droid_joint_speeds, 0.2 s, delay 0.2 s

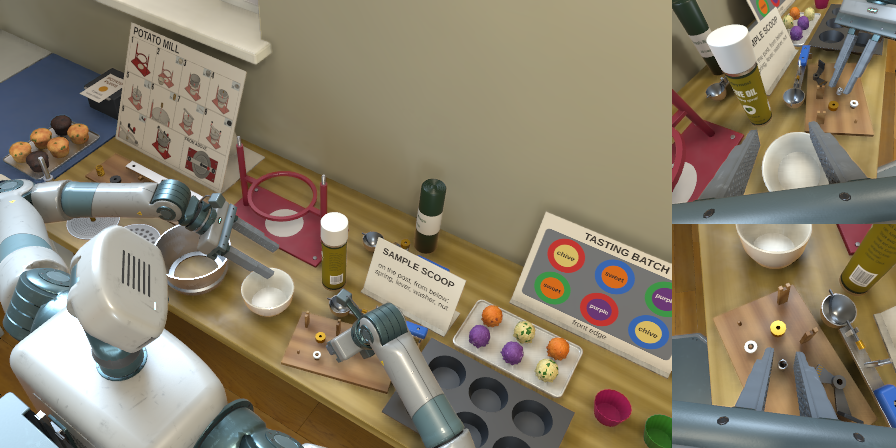R joints 40 33 -50 125 -119 85 -4, 503 -45 41, 15 50 -86, 96 -28 0, 28. L joints 48 65 -56 132 -108 47 3, 536 175 141, 40 -65 -64, -85 -53 0, 68. Torso joints 762. Base. Camera -191 -546 1317, 56 41 -72, 60 -80 1

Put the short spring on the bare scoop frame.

[0.00, 0.00, 0.00, 0.00, 0.00, 0.00, 0.00, 0.78, 0.00, 0.00, 0.00, 0.00, 0.00, 0.00, 0.00, 0.47, 0.000, 0.000, 0.000, 0.00]
